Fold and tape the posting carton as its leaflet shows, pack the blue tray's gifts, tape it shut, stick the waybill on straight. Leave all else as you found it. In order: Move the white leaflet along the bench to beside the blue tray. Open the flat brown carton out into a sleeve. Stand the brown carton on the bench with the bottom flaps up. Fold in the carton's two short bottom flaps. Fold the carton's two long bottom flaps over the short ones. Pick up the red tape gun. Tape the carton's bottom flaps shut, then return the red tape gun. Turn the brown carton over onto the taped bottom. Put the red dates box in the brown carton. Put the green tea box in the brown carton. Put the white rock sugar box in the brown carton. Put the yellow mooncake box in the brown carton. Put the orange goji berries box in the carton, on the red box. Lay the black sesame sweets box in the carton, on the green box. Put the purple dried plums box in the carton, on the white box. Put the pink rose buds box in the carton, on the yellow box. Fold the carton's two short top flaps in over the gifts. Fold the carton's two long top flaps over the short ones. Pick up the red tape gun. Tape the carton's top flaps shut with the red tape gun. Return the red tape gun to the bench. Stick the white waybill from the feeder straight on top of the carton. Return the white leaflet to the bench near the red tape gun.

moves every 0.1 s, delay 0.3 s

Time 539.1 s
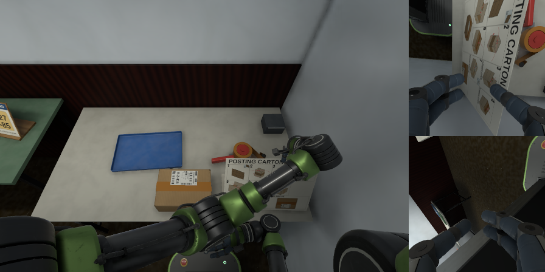C555 R505711265425557467563577491014t500484646i512515647m488516647e551650207 L576666331500600500501500600035t500527646i512475647m488474646e502632274 E500555

hold
hold
hold
hold
hold
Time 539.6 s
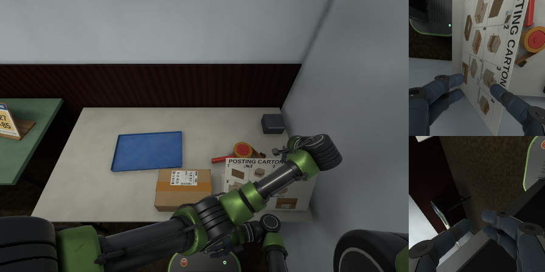C555 R505711265425557467563577491014t500484646i512515647m488516647e551650207 L576666331500600500501500600035t500527646i512475647m488474646e502632274 E500555

done
